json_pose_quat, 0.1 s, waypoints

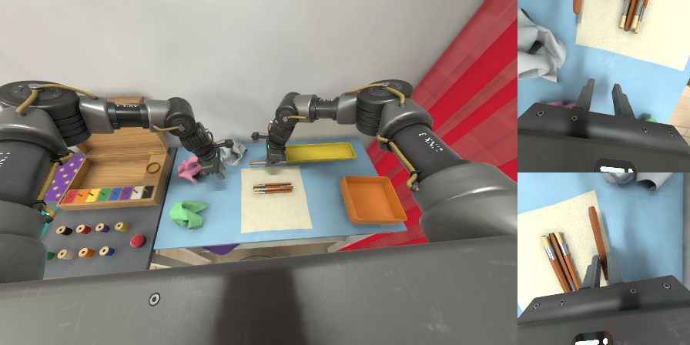R 576 -86 65, 3 21 -98, 100 -5 2, 13. L 512 110 101, -1 -22 -97, -100 2 0, 33. Base. Head -5 57. Camera 120 -7 688, 54 -5 -84, -9 -100 0
{"right": {"position": [0.576, -0.086, 0.065], "rotation": [0.063, -0.718, -0.688, -0.083], "gripper": 0.013}, "left": {"position": [0.512, 0.110, 0.101], "rotation": [0.082, 0.694, -0.711, 0.077], "gripper": 0.033}, "base": [0.000, 0.000, 0.000], "head": [-0.086, 0.995]}

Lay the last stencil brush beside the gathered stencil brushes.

{"right": {"position": [0.531, -0.093, 0.067], "rotation": [0.056, -0.724, -0.682, -0.087], "gripper": 0.010}, "left": {"rotation": [0.081, 0.693, -0.712, 0.079]}, "head": [-0.083, 0.996]}
